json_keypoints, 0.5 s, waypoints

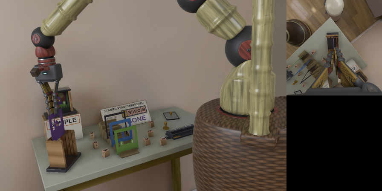R 729 153 233, 0 1 -100, 95 31 1, 1. Base. Camera -95 861 539, 49 -83 -26, -87 -49 -7
{"arm": {"points": [728.1, 152.2, 353.5, 718.6, 149.6, 233.4, 738.6, 156.2, 233.5]}, "base": [0.0, 0.0, 0.000]}

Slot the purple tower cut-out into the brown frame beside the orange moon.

{"arm": {"points": [728.7, 152.7, 279.9, 719.8, 150.3, 159.8, 738.7, 156.6, 160.0]}, "base": [0.1, 0.0, 0.000]}
